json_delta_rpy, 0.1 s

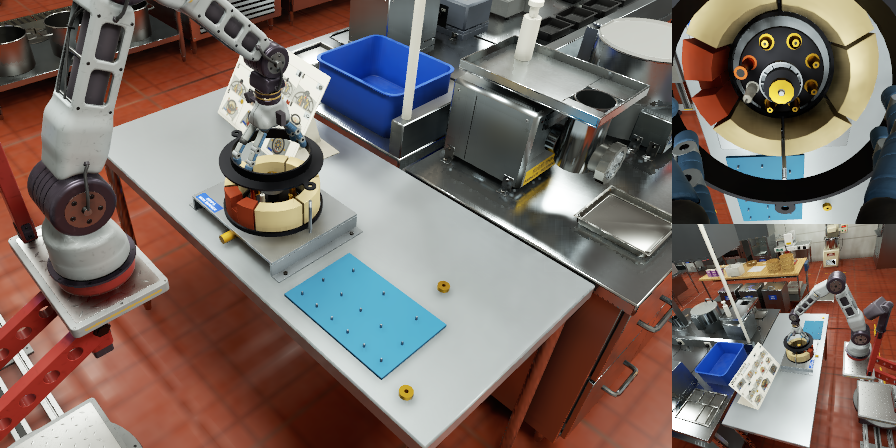R 742 -4 206, 1 0 -100, 100 1 1, 126, tips 19 -86 135, 18 84 142, -18 84 142, -18 -86 142. Base. Camera 31 -988 1012, 52 55 -65, 74 -67 3

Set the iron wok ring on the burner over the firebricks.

{"arm": {"position": {"x": -0.2, "y": 0.1, "z": -8.9}, "rotation": {"roll": -0.2, "pitch": 0.2, "yaw": 0.1}}}
